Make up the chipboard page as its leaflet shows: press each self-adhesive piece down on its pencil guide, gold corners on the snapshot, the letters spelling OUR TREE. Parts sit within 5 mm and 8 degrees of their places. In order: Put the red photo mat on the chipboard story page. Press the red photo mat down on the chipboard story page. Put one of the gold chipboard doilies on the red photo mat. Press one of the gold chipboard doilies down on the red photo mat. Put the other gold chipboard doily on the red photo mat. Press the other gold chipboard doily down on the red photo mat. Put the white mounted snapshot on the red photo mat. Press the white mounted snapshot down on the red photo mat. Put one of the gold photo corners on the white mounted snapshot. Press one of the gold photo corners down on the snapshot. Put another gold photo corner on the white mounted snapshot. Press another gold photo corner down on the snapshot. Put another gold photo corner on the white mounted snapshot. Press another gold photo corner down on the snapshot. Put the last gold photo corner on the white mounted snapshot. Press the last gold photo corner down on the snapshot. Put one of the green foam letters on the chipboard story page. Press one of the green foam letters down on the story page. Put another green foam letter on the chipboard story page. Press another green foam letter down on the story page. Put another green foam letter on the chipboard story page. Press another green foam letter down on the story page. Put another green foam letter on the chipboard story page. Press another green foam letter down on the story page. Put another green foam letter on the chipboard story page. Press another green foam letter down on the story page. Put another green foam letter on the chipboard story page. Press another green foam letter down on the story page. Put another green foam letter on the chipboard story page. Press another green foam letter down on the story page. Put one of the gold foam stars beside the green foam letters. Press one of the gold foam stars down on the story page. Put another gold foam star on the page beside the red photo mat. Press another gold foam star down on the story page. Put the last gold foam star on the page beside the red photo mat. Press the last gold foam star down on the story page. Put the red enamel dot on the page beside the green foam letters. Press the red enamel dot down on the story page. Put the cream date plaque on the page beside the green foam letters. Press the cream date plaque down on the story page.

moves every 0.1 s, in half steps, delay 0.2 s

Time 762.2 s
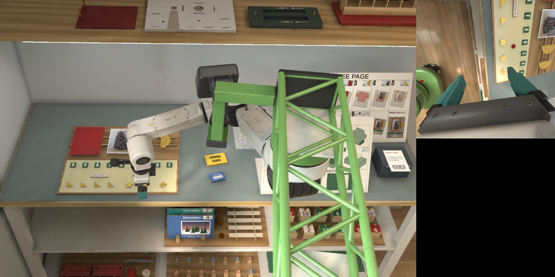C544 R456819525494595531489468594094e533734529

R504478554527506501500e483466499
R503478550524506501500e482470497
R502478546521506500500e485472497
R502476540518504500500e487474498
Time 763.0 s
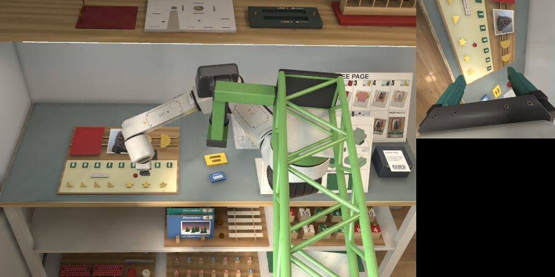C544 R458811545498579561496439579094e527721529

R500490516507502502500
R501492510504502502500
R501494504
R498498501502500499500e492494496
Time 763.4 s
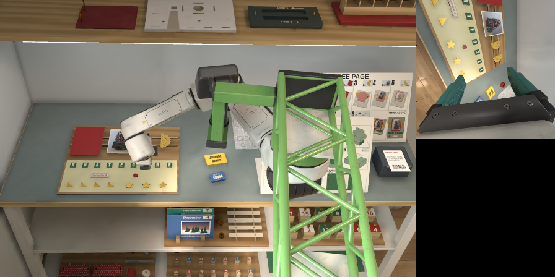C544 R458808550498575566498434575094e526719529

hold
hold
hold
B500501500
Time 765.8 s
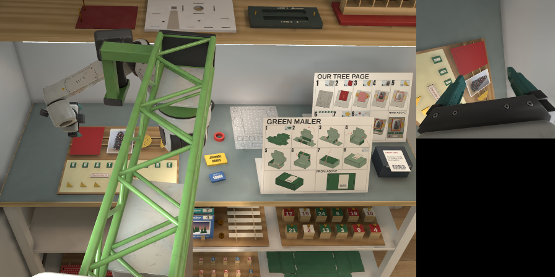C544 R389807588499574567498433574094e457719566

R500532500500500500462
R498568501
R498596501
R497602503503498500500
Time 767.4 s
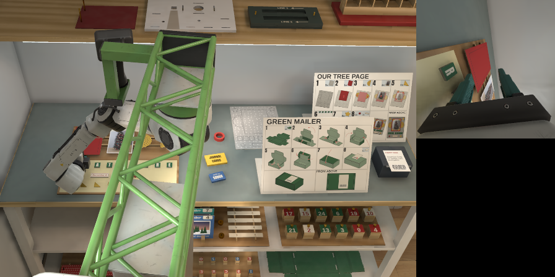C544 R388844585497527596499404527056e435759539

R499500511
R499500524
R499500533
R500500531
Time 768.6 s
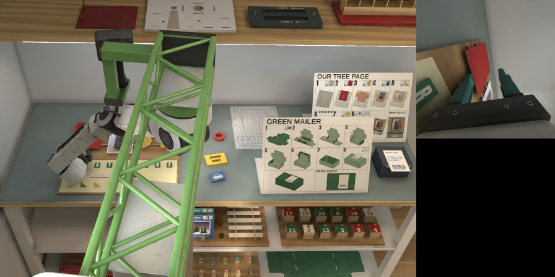C544 R388845597497526596499403526056e437760539

hold
hold
hold
R501500507
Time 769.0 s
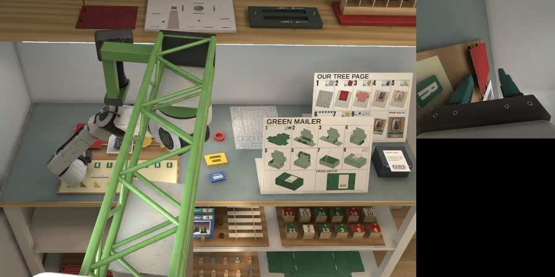C544 R388845596497526596499403526056e436760539

R500502516
R500502521
R500502518
R502502512
hold
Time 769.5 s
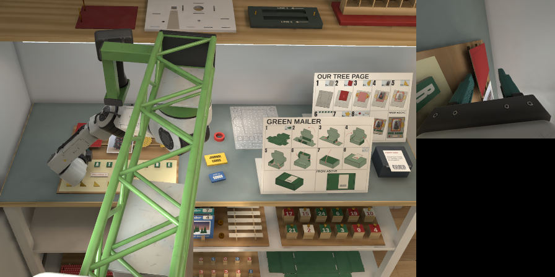C544 R388845599497526597499403526055e437761539

hold
R501500502500500500460
R501500502500500500460
R501502502502500499460
hold
R500500500500500500460
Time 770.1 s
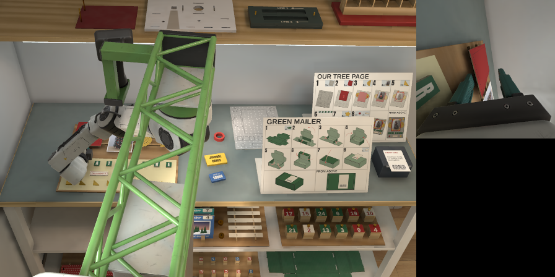C544 R388845600497526596499403526056e437761539

R500498500500500500460
R500498500500500500465
hold
hold
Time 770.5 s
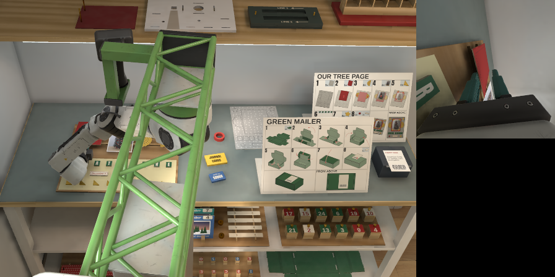C544 R388846600497526597499403526022e437761539

hold
hold
hold
hold
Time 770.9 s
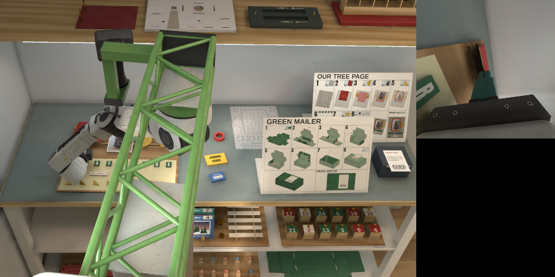C544 R388846600497526597499403526001e437761539

hold
R500478500
R500458500
R500442500494500500500
R500440494484500500500
R502436490467502499500
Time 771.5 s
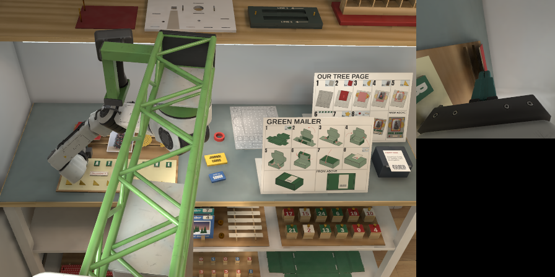C544 R388840600496526596499404526001e438754545

R503436485451502497500
R509432482442500497500
R522430479442500497500
R556438486459500498500
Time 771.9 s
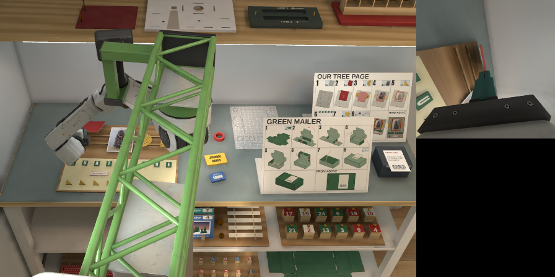C544 R388827597497551586498414551001e448734559

R588448496479500500500
R612460502490500501500
R619464507
R620468508
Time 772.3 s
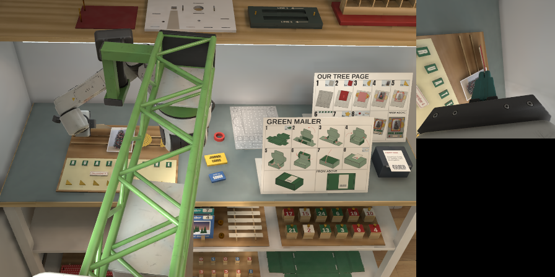C544 R402815595497570571497429570001e467718570

R620468508
R619466507e592444506
R620466508
R618468510
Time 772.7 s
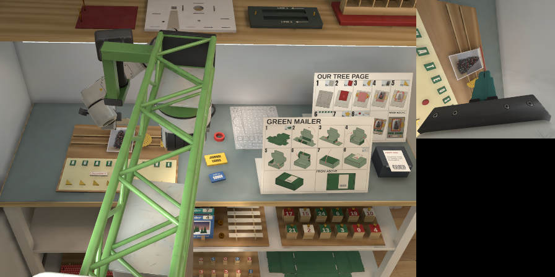C544 R427808596497571570497430571001e488707573

R616468509
R595474506499500498500
R569482504e579484485
R537490503e553504492
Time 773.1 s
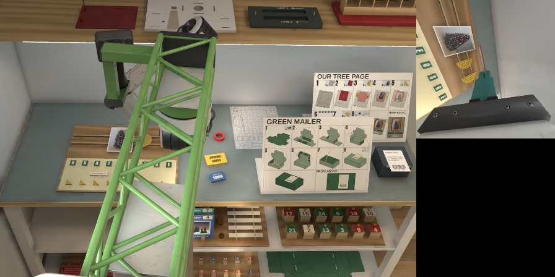C544 R452801597497571570497430571001e509697570

R514496501
hold
hold
hold
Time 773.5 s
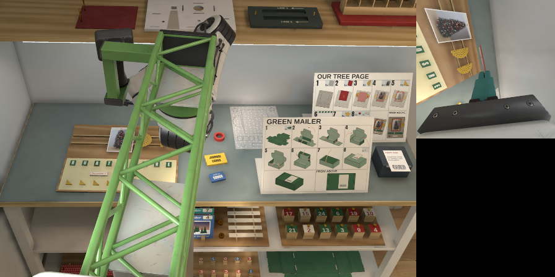C544 R458800598497572570497430572001e516697569

Re517514499
R500500500e541540496
Re559562492
Re559568489
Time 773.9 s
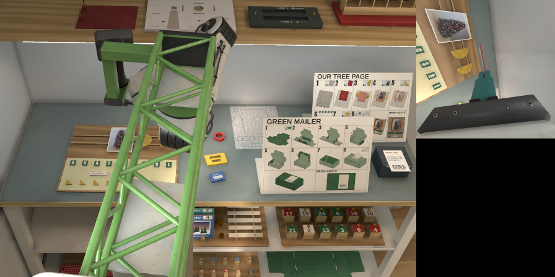C544 R458800598498572570497430572001e519701569

Re558576485
Re554574483
R500500500e547578478
Re545578475
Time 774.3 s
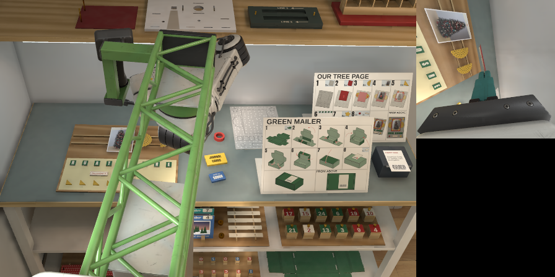C544 R458800598498572569497431572001e531716566

Re538584470
Re534582469
hold
Re506520492
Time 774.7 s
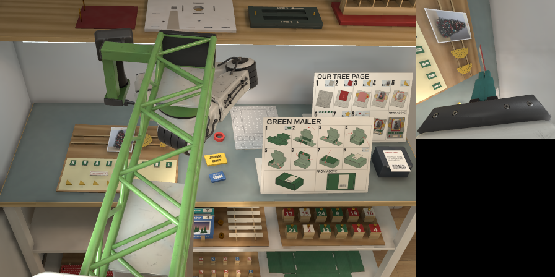C544 R458800598498572569497431572001e539733560

hold
hold
hold
B501497500
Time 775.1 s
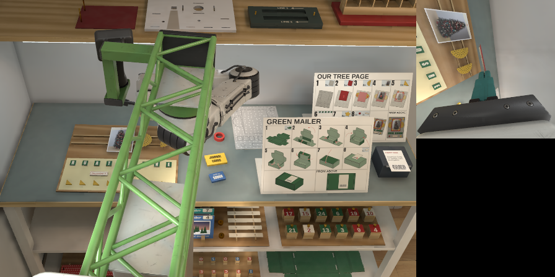C544 R458800598498572570497430572001e540735559

B504489500
B508477500
B512465500
B515455500
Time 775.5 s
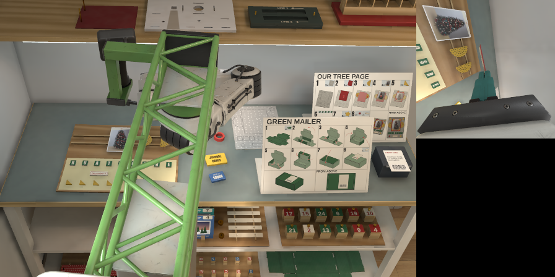C544 R463800599498572570497430572001e545735560

B518448500
B520444500
B520442500
B520442500
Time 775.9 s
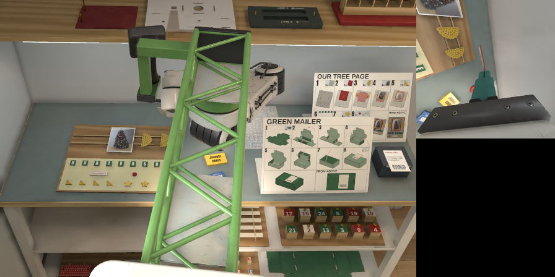C544 R486800605498572570497430572001e568735566

B519445500
B517452500
B513460500
B510470500
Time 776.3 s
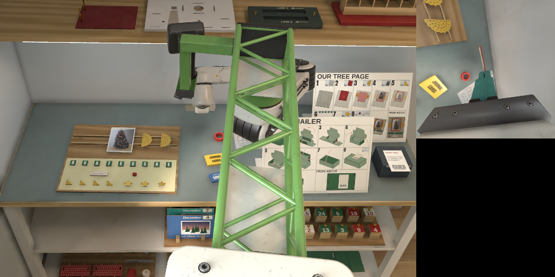C544 R511800611498572570497430572001e592735571

B506482500
hold
hold
hold
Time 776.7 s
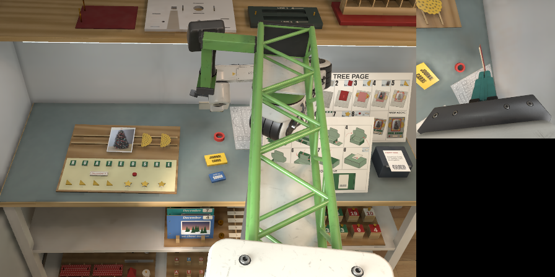C544 R520800612498572570497430572001e601735573

hold
hold
hold
R500502500
R500512500e500512500
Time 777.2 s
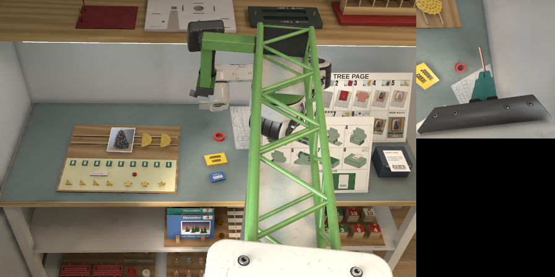C544 R520800612498572570497430572001e601735573

R500528500e500528500
R500544500e500542500
R500552500e499548498
R499544498e500544500
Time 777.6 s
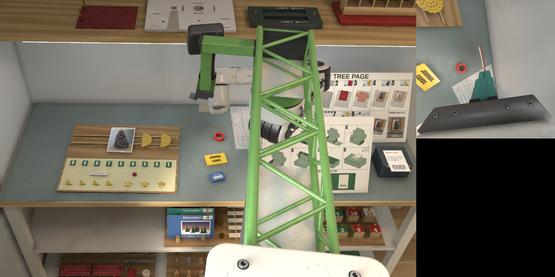C544 R520806612498572570497430572001e601741573

R500538500e500542500
R500536500e501540502
R500528500e501534502
hold
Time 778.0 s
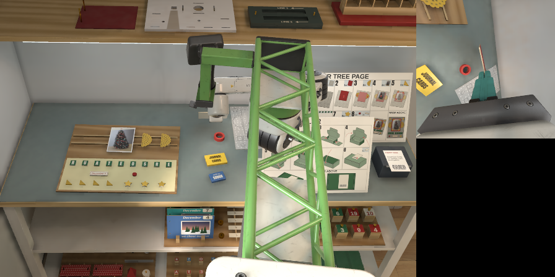C544 R519815612498572570497430572001e601750573

hold
R502500499
hold
hold
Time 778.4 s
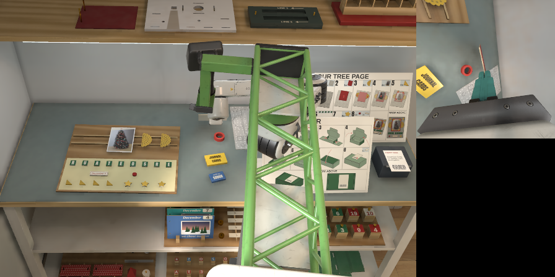C544 R519816612498572570497430572001e601752573

R503500503
R516502525
R534504552497500500500
R554504575
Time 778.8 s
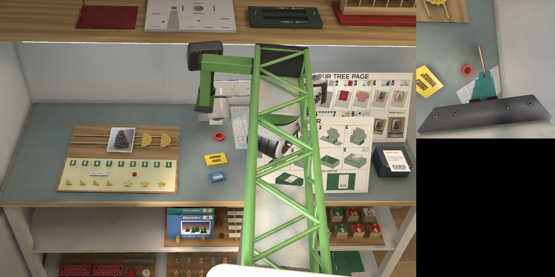C544 R521817614498572570497430572001e602752573

R567504585496498501500
R580506579496498501500
R591504570494498500500
R599504555494498500500
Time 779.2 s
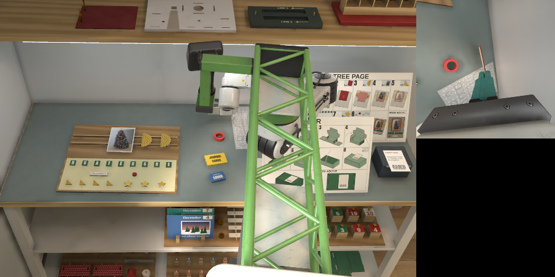C544 R534818630497574567496433574001e611746568

R607502546
R610502537498498501500
R607504533
R583514524497500500500
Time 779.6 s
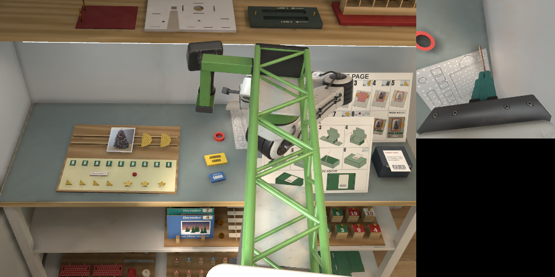C544 R556819641496576565495435576001e621741560

R554522514
R524516506
R507506502
hold
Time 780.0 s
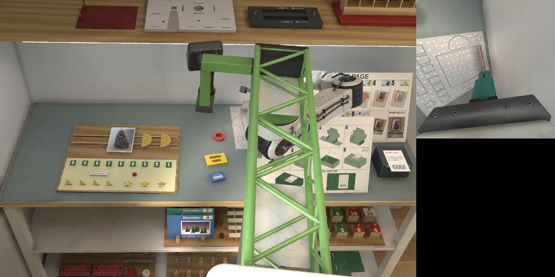C544 R569822644496577564495436577001e625740556

hold
hold
R499512498
R497522497500500500535
R499518498
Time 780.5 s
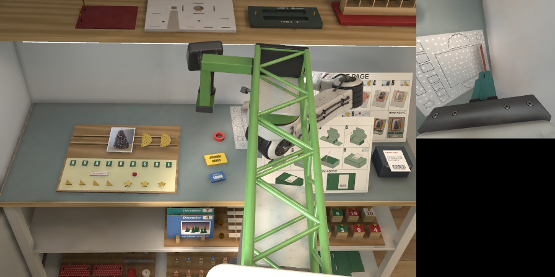C544 R569822644496577564495436576001e625741556

hold
hold
hold
hold
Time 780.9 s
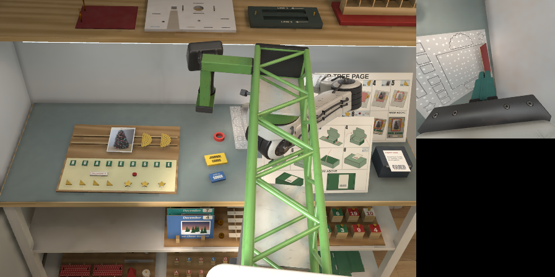C544 R569826644496577564495436577007e625743556

hold
hold
R500502497497500500500
R501518489484500500500
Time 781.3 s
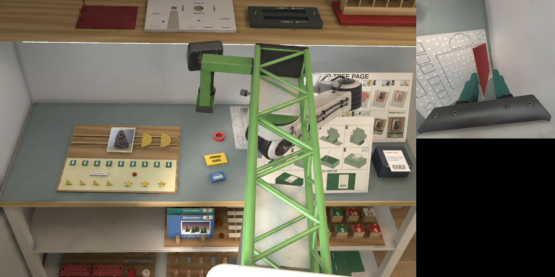C544 R569825644496577564495436577036e625743556

R500536479470500499500
R501546473463500497500
R501552470462500496500
R504556471466500497500
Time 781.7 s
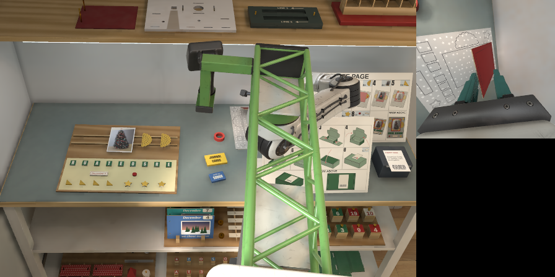C544 R569831641497585553495447585036e621741560

R502560472473500499500
R502560475482500500500
R502556480486500499500
R500552484486500499500
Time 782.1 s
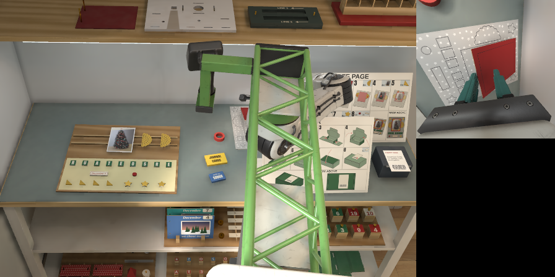C544 R569843635498595533495467594036e617746563

R499546490489500499500
R500528494
hold
hold
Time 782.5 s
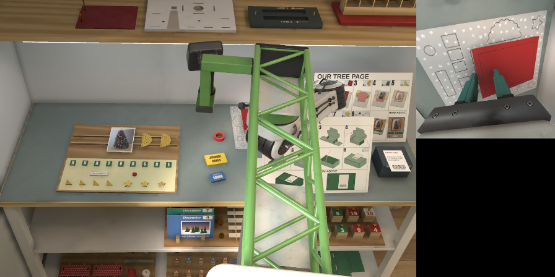C544 R569853633499597524494476597036e614753564

hold
hold
hold
R502498499
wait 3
R500498497
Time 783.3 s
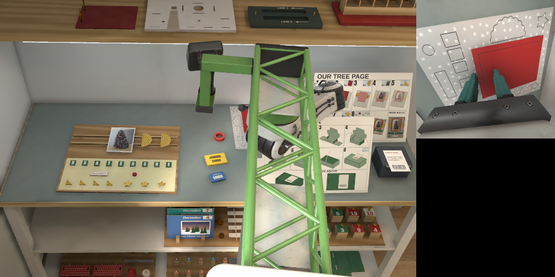C544 R570853632499597524494476597036e614753564

R499498496497500500500
R499500496492500499500
R499504496483500499500
R500506497479498500500
R499504498477498498500
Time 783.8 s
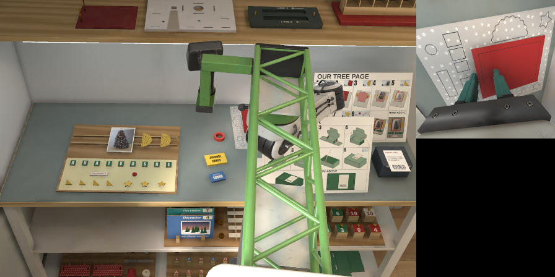C544 R570854631499598518494482598036e613753565

R499504498477500498500
R499504498480500498500
R502502499486500499500
R500496500
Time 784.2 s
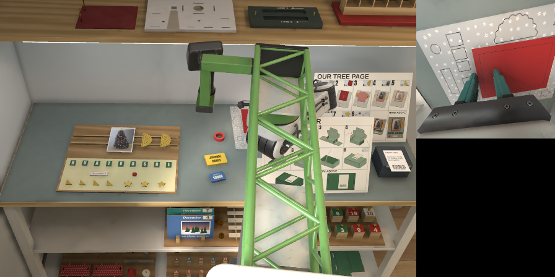C544 R570855631500600502494498600036e607756568

R500478506
R500462516
R499466545
R496484572
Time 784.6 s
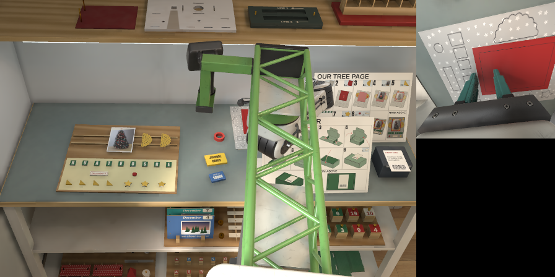C544 R570851633500600500494500600036e606754570

R494496576
R495498562
R499498535
R500500513
